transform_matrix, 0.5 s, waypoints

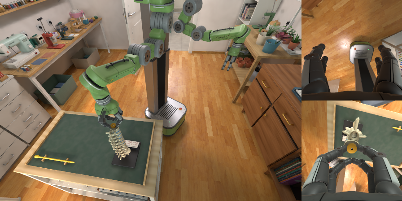R 221 -784 351, 0 0 -100, -74 -67 0, 18, tips 18 -16 146, 18 18 147, -18 6 143, -18 -6 142. L 469 195 240, 0 0 -100, 0 -100 0, 126, tips 18 74 147, 18 -74 147, -18 -74 147, -18 74 147. Base. Camera 612 -943 877, -46 51 -72, 78 63 -6
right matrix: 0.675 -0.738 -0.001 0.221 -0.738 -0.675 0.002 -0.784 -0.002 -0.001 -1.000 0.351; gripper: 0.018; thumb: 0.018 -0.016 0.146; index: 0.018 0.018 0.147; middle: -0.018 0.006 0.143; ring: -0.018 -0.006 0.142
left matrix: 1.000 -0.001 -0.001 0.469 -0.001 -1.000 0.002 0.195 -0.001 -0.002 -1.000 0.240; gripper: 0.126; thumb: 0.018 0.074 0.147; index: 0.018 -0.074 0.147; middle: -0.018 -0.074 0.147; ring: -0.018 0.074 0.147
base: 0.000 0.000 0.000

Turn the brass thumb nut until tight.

right matrix: 0.111 -0.994 -0.003 0.231 -0.994 -0.111 0.005 -0.779 -0.005 0.003 -1.000 0.352; gripper: 0.003; thumb: 0.018 -0.002 0.141; index: 0.017 -0.001 0.139; middle: -0.018 -0.001 0.139; ring: -0.018 0.001 0.139
